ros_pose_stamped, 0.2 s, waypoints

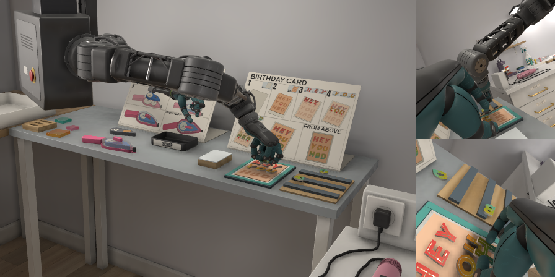R 521 -414 900, 1 0 -100, 37 -93 1, 12, tips 18 28 107, 17 64 108, 7 45 62, -10 43 56. L 411 -147 1003, -9 -67 -74, -25 73 -64, 12, tips 15 -28 125, 15 -66 126, 6 -44 74, -10 -40 66. Base. Camera -424 -1567 1435, 51 81 -30, 85 -53 3
right_pose: {position: {x: 0.5211, y: -0.4141, z: 0.8996}, orientation: {x: 0.982, y: 0.189, z: 0.005, w: 0.002}}
right_gripper: {position: 0.0120}
right_thumb: {thumb_x: 0.0179, thumb_y: 0.0276, thumb_z: 0.1071}
right_index: {index_x: 0.0175, index_y: 0.0644, index_z: 0.1081}
right_middle: {middle_x: 0.0065, middle_y: 0.0448, middle_z: 0.0622}
right_ring: {ring_x: -0.0099, ring_y: 0.0433, ring_z: 0.0561}
left_pose: {position: {x: 0.4105, y: -0.1469, z: 1.0027}, orientation: {x: 0.101, y: -0.926, z: 0.353, w: 0.087}}
left_gripper: {position: 0.0119}
left_thumb: {thumb_x: 0.0151, thumb_y: -0.0278, thumb_z: 0.1246}
left_index: {index_x: 0.0152, index_y: -0.0659, index_z: 0.1257}
left_middle: {middle_x: 0.0064, middle_y: -0.0436, middle_z: 0.0745}
left_ring: {ring_x: -0.0101, ring_y: -0.0399, ring_z: 0.0663}
base: {forward: 0.0000, left: 0.0000, turn_left: 0.000}

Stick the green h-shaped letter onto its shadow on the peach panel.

right_pose: {position: {x: 0.4825, y: -0.3941, z: 0.8898}, orientation: {x: 0.982, y: 0.189, z: 0.001, w: 0.000}}
right_gripper: {position: 0.0000}
right_thumb: {thumb_x: 0.0176, thumb_y: 0.0332, thumb_z: 0.1042}
right_index: {index_x: 0.0190, index_y: 0.0574, index_z: 0.1049}
right_middle: {middle_x: 0.0065, middle_y: 0.0449, middle_z: 0.0621}
right_ring: {ring_x: -0.0099, ring_y: 0.0434, ring_z: 0.0561}
left_pose: {position: {x: 0.4106, y: -0.1470, z: 1.0025}, orientation: {x: 0.101, y: -0.926, z: 0.353, w: 0.087}}
left_gripper: {position: 0.0115}
left_thumb: {thumb_x: 0.0152, thumb_y: -0.0278, thumb_z: 0.1246}
left_index: {index_x: 0.0150, index_y: -0.0659, index_z: 0.1257}
left_middle: {middle_x: 0.0063, middle_y: -0.0436, middle_z: 0.0747}
left_ring: {ring_x: -0.0101, ring_y: -0.0399, ring_z: 0.0666}
base: {forward: 0.0000, left: 0.0000, turn_left: -0.001}
